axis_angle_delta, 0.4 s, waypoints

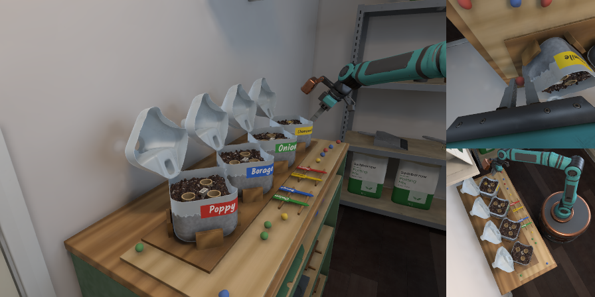R 760 -249 130, 55 18 -82, -33 95 0, 17. Camera 124 787 436, 73 -59 -36, -64 -77 -2

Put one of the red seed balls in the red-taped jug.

position: -8.0 12.9 7.8; rotation: 0.25 0.91 0.32 0.1; gripper: 1.5
